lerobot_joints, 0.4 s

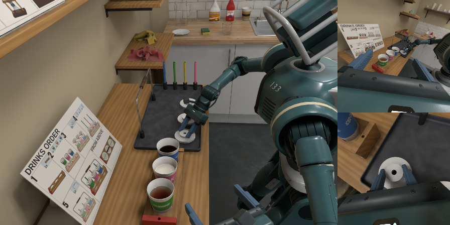R joints 49 53 -72 122 -137 52 28, 442 -104 39, 47 45 -76, 69 -72 0, 46. L joints -20 52 72 97 135 -101 131, 279 477 329, 55 -82 -16, -83 -56 0, 110. Torso joints 446. Base. Camera 274 867 827, 20 -80 -57, -98 -20 -5
{"right_j1.pos": 48.8, "right_j2.pos": 52.8, "right_j3.pos": -72.3, "right_j4.pos": 122.3, "right_j5.pos": -136.6, "right_j6.pos": 52.2, "right_j7.pos": 28.2, "right_grip.pos": 42, "left_j1.pos": -19.8, "left_j2.pos": 51.9, "left_j3.pos": 71.9, "left_j4.pos": 97.2, "left_j5.pos": 135.1, "left_j6.pos": -100.8, "left_j7.pos": 131.2, "left_grip.pos": 100, "t1.pos": 445.7, "forward.pos": 0.0, "left.pos": 0.0, "turn_left.pos": 0.0}

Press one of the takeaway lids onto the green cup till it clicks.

{"right_j1.pos": 57.1, "right_j2.pos": 53.2, "right_j3.pos": -69.5, "right_j4.pos": 126.8, "right_j5.pos": -127.0, "right_j6.pos": 59.3, "right_j7.pos": 27.8, "right_grip.pos": 32, "left_j1.pos": -19.8, "left_j2.pos": 51.8, "left_j3.pos": 71.9, "left_j4.pos": 97.2, "left_j5.pos": 135.1, "left_j6.pos": -100.8, "left_j7.pos": 131.2, "left_grip.pos": 100, "t1.pos": 446.0, "forward.pos": 0.0, "left.pos": -0.2, "turn_left.pos": 0.0}
